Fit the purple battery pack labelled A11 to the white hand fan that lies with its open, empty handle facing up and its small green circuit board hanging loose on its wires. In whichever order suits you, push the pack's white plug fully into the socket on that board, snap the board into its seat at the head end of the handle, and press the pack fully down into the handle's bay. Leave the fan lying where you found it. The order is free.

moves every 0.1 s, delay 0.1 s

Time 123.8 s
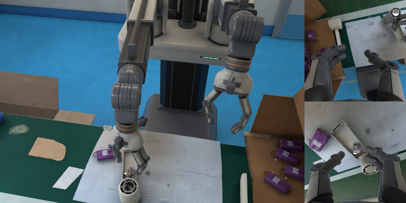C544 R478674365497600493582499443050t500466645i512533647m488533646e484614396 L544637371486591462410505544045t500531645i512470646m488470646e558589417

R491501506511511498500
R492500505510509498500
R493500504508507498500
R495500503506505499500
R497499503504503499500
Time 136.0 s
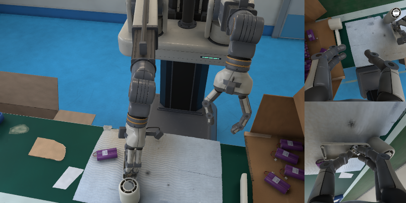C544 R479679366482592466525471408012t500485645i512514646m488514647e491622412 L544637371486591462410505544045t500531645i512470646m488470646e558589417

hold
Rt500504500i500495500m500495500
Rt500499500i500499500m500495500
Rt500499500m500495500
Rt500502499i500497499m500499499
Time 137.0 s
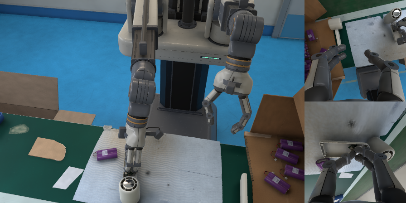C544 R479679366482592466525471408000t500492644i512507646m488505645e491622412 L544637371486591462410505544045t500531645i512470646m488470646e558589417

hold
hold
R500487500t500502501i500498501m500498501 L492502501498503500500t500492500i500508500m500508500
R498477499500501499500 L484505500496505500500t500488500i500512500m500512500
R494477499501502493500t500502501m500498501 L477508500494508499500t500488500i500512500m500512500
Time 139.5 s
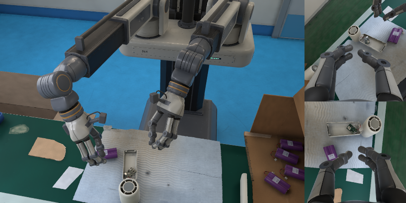C544 R459667367539589475493476403013t500484645i512515647m488515647e446613405 L497657372459569440448536577011t500515645i512487647m488487647e535615430

R497498501 L473513502492511499500
R499499501500500499500 L474513501492510500500
L478514498494508500500
L484515495497505500500
L489515493
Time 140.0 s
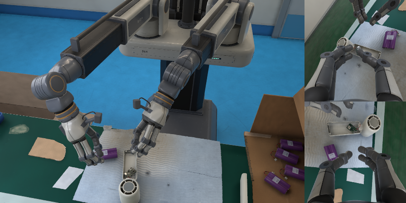C544 R457667367542587475492476403013t500484645i512515647m488515647e442614405 L485664372450562440461546580011t500515646i512487647m488487647e528625430

L492514493
L494511494
L496508496
L498503498
L500500500499500500500
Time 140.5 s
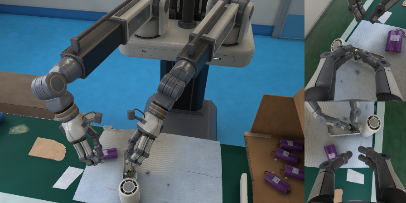C544 R458667367542587475492476403013t500484645i512515647m488515647e442614405 L480672368449562440462546580011t500515646i512487647m488487647e525631426

hold
hold
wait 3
L500503499
L499507498500501500500
L499509498
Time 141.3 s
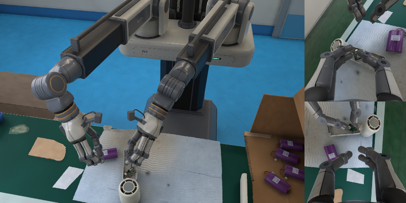C544 R458667367542587475492476403013t500484645i512515647m488515647e442614405 L480672368449561440462547580011t500515646i512487647m488487647e525632425

L499509499499501499500
L500508500
L500507501
L501504501
hold
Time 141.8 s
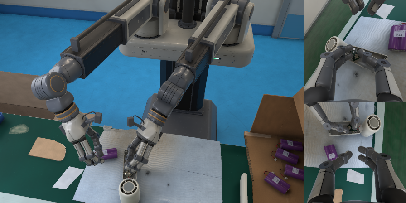C544 R458667367542587475492476403013t500484645i512515647m488515647e442614405 L479677367449561440464548580011t500515646i512487647m488487647e524637424

hold
hold
hold
hold
hold
Lt500495500i500505500m500505500
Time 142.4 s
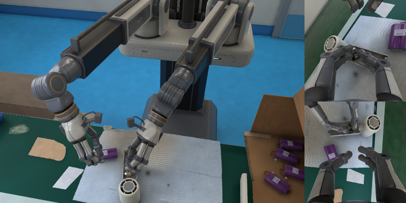C544 R458667367542587475492476403013t500484645i512515647m488515647e442614405 L479678367449561440464548580011t500515645i512487647m488487647e524637424

hold
Lt500495500i500505500m500505500
Lt500495500i500505500m500506500
Lt500495500i500505500m500501500
Lt500497499i500502499m500503499
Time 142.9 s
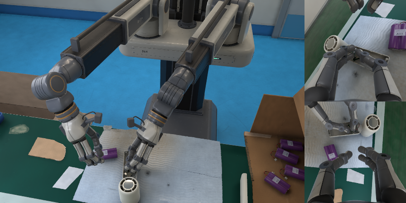C544 R458667367542587475492476403013t500484645i512515647m488515647e442614405 L479678367449561440464548580001t500509646i512492647m488491647e524637424

Lt500496499i500503499m500504499
Lt500497499i500503499
Lt500497499m500504499
Li500503499
Lt500497499i500503499m500503499
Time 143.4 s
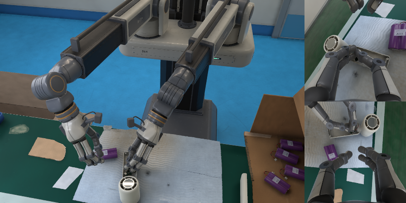C544 R458667367542587475492476403013t500484645i512515647m488515647e442614405 L479678367449561440464548580000t500505645i512495646m488495646e524637424

hold
Lt500498499i500502499m500502499
hold
hold
Lm500502499
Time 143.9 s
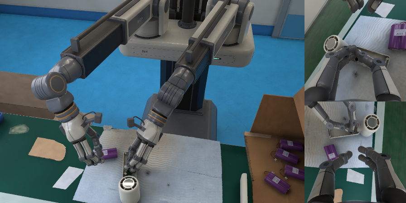C544 R458667367542587475492476403013t500484645i512515647m488515647e442614405 L479678367449561440464548580000t500505645i512496646m488495646e524637424

R500498500500501500500 L500497500
R498498500502505498500 L500490500t500505500i500495500m500495500
R495497500504510496500 L500483500t500517501i500483501m500483501
R493497500506513495500 L499481502502501499500t500521501i500479501m500480501
R491496499507515495500 L497481503504501498500t500522500i500478500m500478500
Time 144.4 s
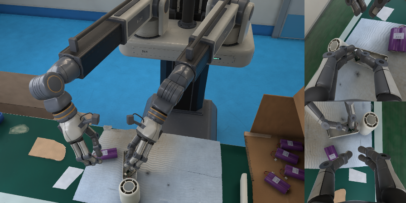C544 R456666366543587475482481404013t500484645i512515647m488515647e441614405 L479674367449562440464548580009t500514646i512487647m488487647e524634424

R490496499507517494500 L494486505506501496500
R490496499507517494500 L492491507508501494500
R491497499507517494500 L491494508510501493500
R491497499507517493500 L491495508510501493500
R491497499507517493500 L490495508510502493500
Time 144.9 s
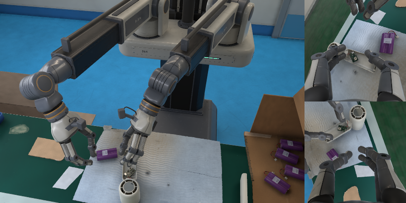C544 R451665365544586473452497412013t500484645i512515647m488515647e436613405 L476669370454574450470539587045t500532645i512470646m488470646e519624421

R490496499507517494500 L490495508510502493500
R491496499507517494500 L491494507510501494500
R491496499507517494500 L491494508510501494500
R491497499507517494500 L490495508509502493500
R491496499506517494500 L490495508509502493500
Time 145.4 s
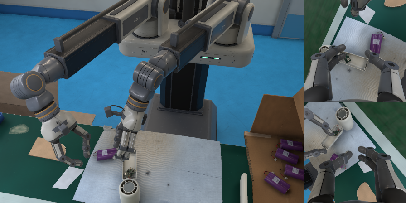C544 R446664364545584470428515432013t500484645i512515647m488515647e431613405 L471667374463586466476527593045t500532645i512469646m488469646e509616415

R491496500506517494500 L491498509510501493500
R491496500507517494500 L491501510510501493500
R491497499507517494500 L490504510510502494500
R491497499507517494500 L490505511510502494500
R490496499507517493500 L490506511509501494500
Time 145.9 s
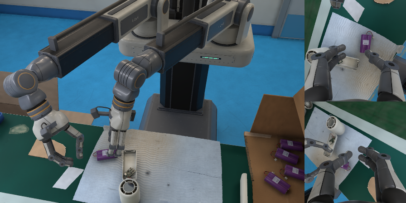C544 R441663364545583467414530460013t500484645i512515647m488515647e426613406 L466669379474595483481513597045t500532645i512469646m488469646e499612410

R490496499507516493500 L491506510508501494500
R491496499507516494500 L493506509507501495500
R493496499506515495500 L494505507506501496500
R494496499505513496500 L496505506504501497500
R495497500504511496500 L497505504503501498500
